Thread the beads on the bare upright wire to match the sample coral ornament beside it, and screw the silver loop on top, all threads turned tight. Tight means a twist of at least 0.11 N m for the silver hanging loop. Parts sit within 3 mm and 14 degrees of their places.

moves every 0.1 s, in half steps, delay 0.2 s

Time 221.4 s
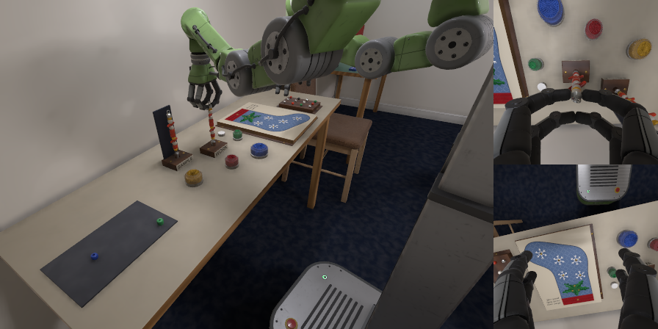C533 R543570489500600500433500426126t518426647i518574647m482574647r482426647e589535433 L464580465500600500444500417009t519513629i518488630m482494629r482506629e503534400

Lt499479485
Li500531475m500528476r500472476
hold
L500498497t501479485
hold
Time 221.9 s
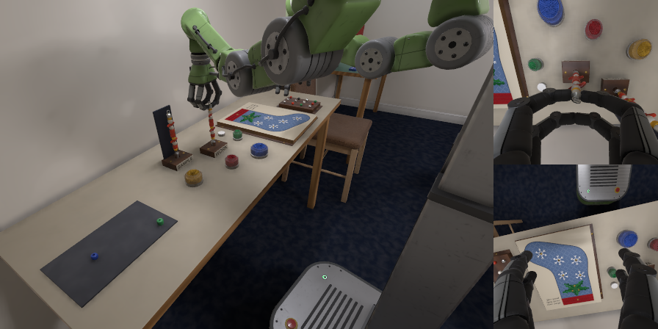C533 R543570488500600500433500426126t518426647i518574647m482574647r482426647e589535433 L464580465500600500444500417007t517512630i518488630m482494629r482505629e503534400

hold
hold
L498500499
hold
hold
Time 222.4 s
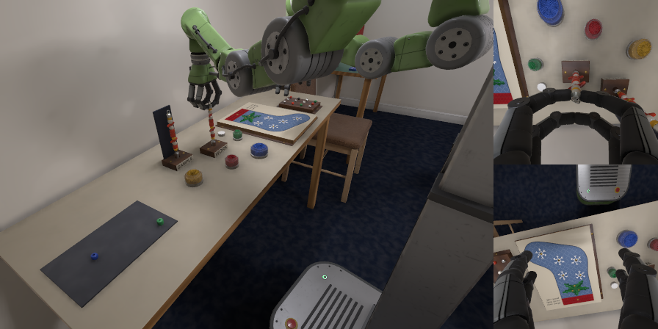C533 R543570488500600500433500426126t518426647i518574647m482574647r482426647e589535433 L464580465500600500444500417007t517511630i518488630m482494629r482505629e503534400

hold
L498500499500504500500
L500500500500510500500
L500500500500520500500
L502500501500530500500
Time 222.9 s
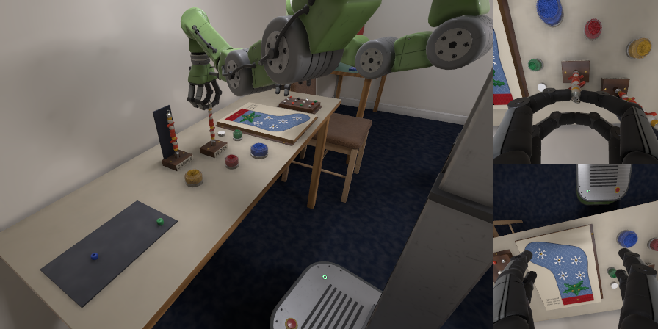C533 R543570488500600500433500426126t518426647i518574647m482574647r482426647e589535433 L464580465500600500441500419007t517511630i518488630m482494629r482505629e503534400

L503500503500538500500
L506500502500546500500
L506500502500554500500
L507500504500562500500
L509500502500568500500
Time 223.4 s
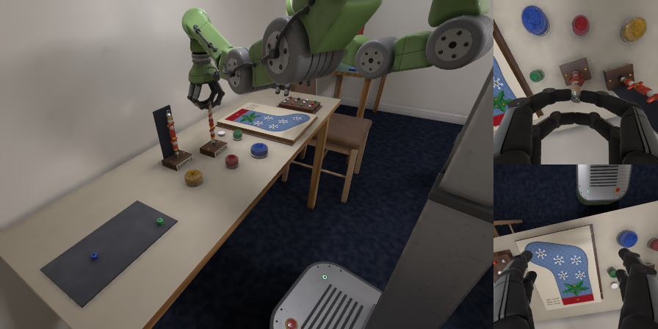C533 R543570488500600500433500426126t518426647i518574647m482574647r482426647e589535433 L465580466500600500420500440007t517511630i518488630m482494629r482505629e503533400

L510500501500570500500t501480484i499532475m500528475
L510500501500568500500i499532475
L511500499500568500500i499532475
L511500496501568498500i498532475
L511498496501568498500i498532475
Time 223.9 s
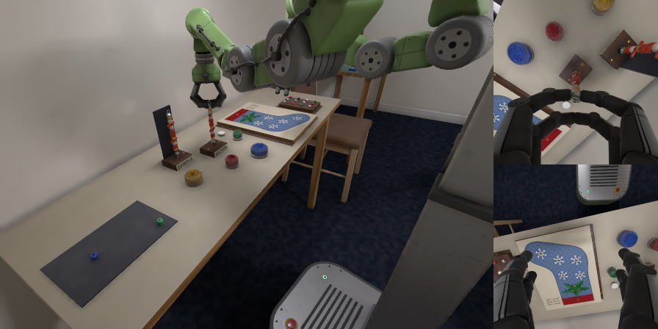C533 R543570489500600500433500426126t518426647i518574647m482574647r482426647e589535433 L467580467500600500400500495007t517511630i518488630m482494629r482505629e504532401

L510500495500568500500i498532475
L509500492500568500500i498532474
L509500492500568500500i498532475
L509500492500568500500i498532474
L511500493500568500500t501480483i498532474
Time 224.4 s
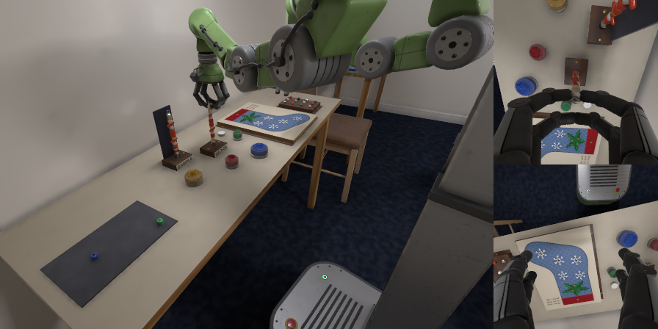C533 R543570488500600500433500426126t518426647i518574647m482574647r482426647e589535433 L470580465500600500419500558007t518511630i518488630m482494629r482505629e506532399

L511500493500568500500i498531475
L512500492500568500500t501480483i498531475
L511500491500568500500i498531475
L512500489500570500500i498531475
L512500489500570500500i498531475
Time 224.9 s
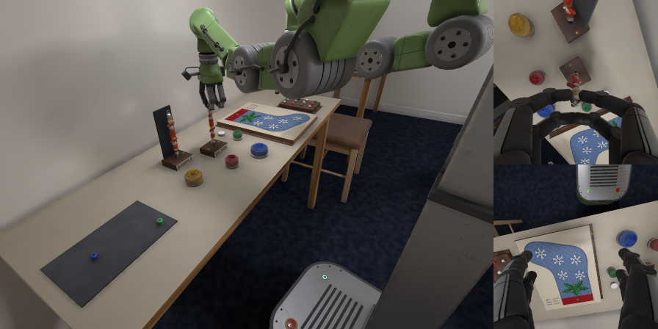C533 R542570488500600500433500426126t518426647i518574647m482574647r482426647e589535433 L470580463500600500465500594006t518510630i518489630m482494629r482505629e507531397

L512500489500568500500i498530475
L504496501500478500500t501478482i498532474m500531473r500470474
Lt501479485i500528476m500532473r500469473
hold
Lt501481486i500527476
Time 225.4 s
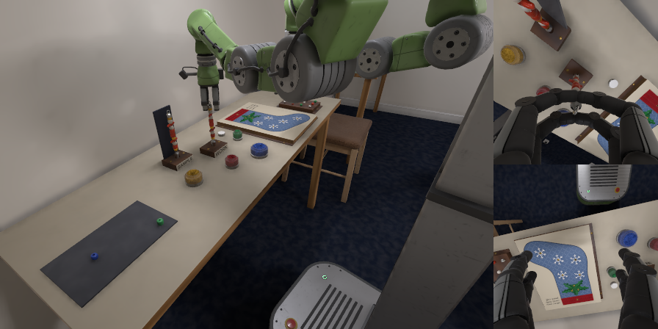C533 R542570489500600500433500426126t518426647i518574647m482574647r482426647e589535433 L469580462500600500483500599000t518506627i518496628m482495630r482505629e507531396

Lt500485489i500522482m500525480r500475480
Lt500486490i500520483m500524482r500476482
L511498502500504500500t499488491i500518485m500521484r500479484
L510498501500514500500t500498496i500507492m500509492r500491492
L508498499500524500500t500510499i500491498m500493498r500507498
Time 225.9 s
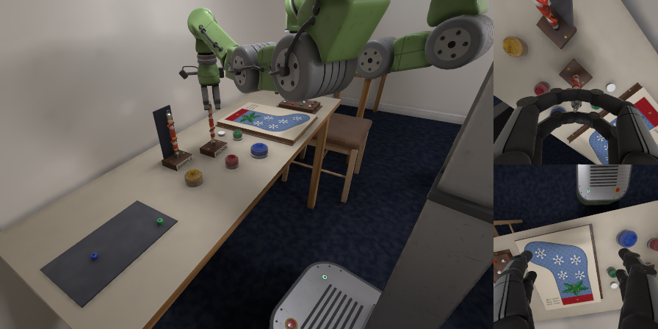C533 R542570488500600500433500426126t518426647i518574647m482574647r482426647e589535433 L469580462500600500481500598000t519504630i518497630m482495631r482505630e507531396

L508498499500528500500t500515501i500484500m500486500r500515500
L506496500502528501500t500514503i500484502
L504496498502528501500t500508502i500486503
L497498497500524500500t500503500i500495501
Li500499500
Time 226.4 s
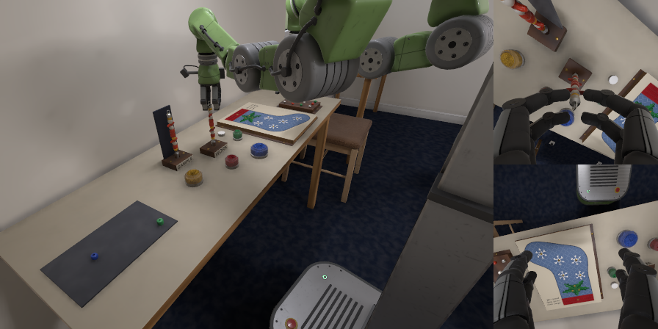C533 R543570489500600500432500426126t518426647i518574647m482574647r482426647e589535433 L470579463499600501506499600022t519519631i518481630m482482630r482518630e508530395

L497500497500504500500t500500499m500499500
hold
hold
L513496498500482500500
L523498498500462500500
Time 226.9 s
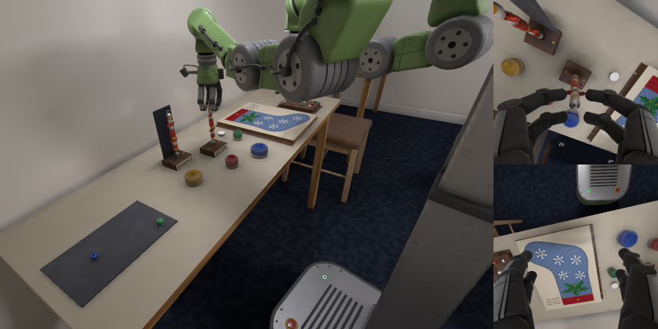C533 R543570489500600500433500426126t518426647i518574647m482574647r482426647e589535433 L469580462500600500512500599024t519520630i518480631m482481631r482520630e507530396

L517498501500440500500
L505500507500424500500
L495500512500408500500
L492498512500398500500
L491498511501394498500
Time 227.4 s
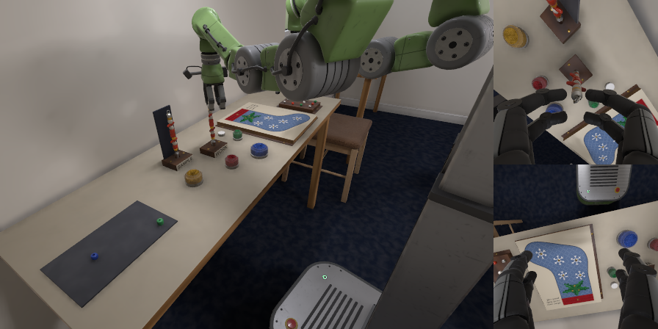C533 R543570488500600500433500426126t518426647i518574647m482574647r482426647e589535433 L472580464499600500465500594024t519520630i518480631m482480631r482520630e508532396

L488498508501392498500
L486498504500392500500
L486498501500394500500
L487498500502404501500
L489498498502418501500
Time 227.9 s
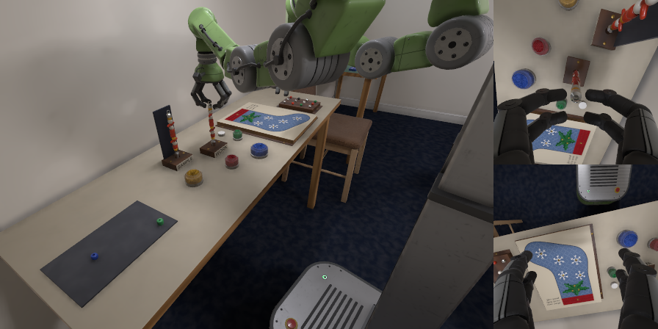C533 R543570489500600500433500426126t518426647i518574647m482574647r482426647e589535433 L469580466500600500403500526024t519520630i518480631m482480631r482520630e506532400

L490498497500440500500
L494498495500458500500
L498498496500478500500
hold
hold
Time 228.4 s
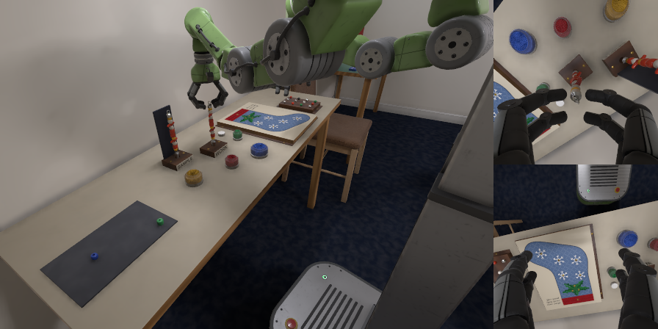C533 R543570489500600500433500426126t518426647i518574647m482574647r482426647e589535433 L466580466500600500405500467024t519520630i518480631m482480631r482520630e504533401

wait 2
L500500497t500497500i500503500m500503500r500498500
Lt500495500i500505500m500505500r500495500
Li500505500m500505500
Lt500497500i500505500m500505500r500495500
Lt500498500i500505500m500505500r500495500
